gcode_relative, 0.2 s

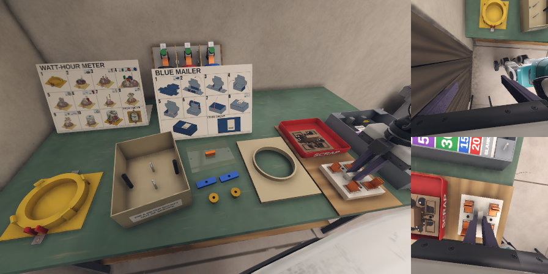R 237 -587 55, 0 0 -100, -98 20 0, 14. L 139 506 413, 0 0 -100, 0 -100 0, 128. Base. Head -20 44. Camera 147 -28 492, 68 -25 -69, -34 -94 0

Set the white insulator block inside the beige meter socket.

T1 G91 G1 X2.3 Y5.7 Z15.0 A0.0 B0.0 C0.0 S0.0
